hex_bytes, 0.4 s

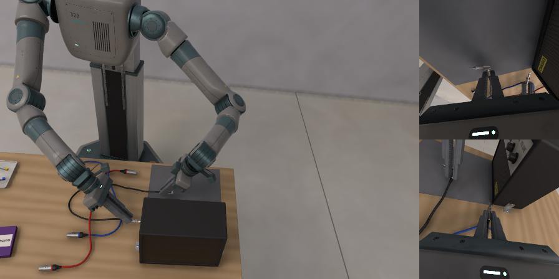R -140 1122 694, 70 69 -21, -8 -22 -97, 11. L -26 1116 815, -47 88 4, -12 -1 -99, 11. Camera 1159, 9 71 70, 99 -13 0

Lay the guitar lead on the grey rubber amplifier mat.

79A81378A71B7AB8E5FFBBD48055807F4B6F871FF9
